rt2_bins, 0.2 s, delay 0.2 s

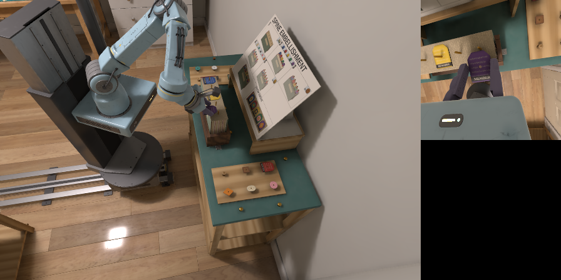R 559 -61 1003, 57 30 -77, 47 -88 0, 41. Base. Camera 708 -609 1670, -14 54 -83, 95 30 4

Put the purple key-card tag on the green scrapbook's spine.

0 137 133 127 128 128 128 132 128 128 128
